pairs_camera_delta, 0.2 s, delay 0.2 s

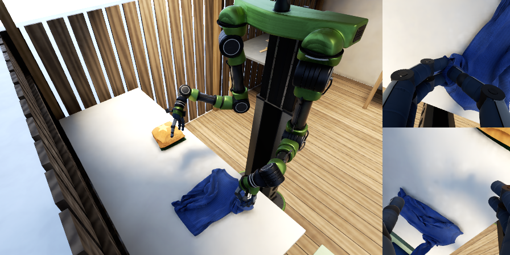R -85 23 1388, -9 94 33, 34 -29 89, 118, tips 0 -68 145, 12 67 146, -12 67 147. L 244 341 1075, -5 80 60, -88 -32 36, 0, tips 0 8 145, 12 -6 146, -12 -5 147. Base. Camera 1134, -5 -75 -66

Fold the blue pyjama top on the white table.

R: position x=+0 y=+0 z=+0 grip=+1 thumb thumb_x=+0 thumb_y=+1 thumb_z=+0 index index_x=+0 index_y=+0 index_z=+0 middle middle_x=+0 middle_y=+0 middle_z=+0 | L: position x=-29 y=-63 z=-11 rotation rx=-4.0 ry=+3.4 rz=+9.8 grip=+1 thumb thumb_x=+0 thumb_y=-23 thumb_z=-13 index index_x=+0 index_y=+18 index_z=-9 middle middle_x=+0 middle_y=+19 middle_z=-10 | base forward=+0 left=+0 turn_left=+0.0
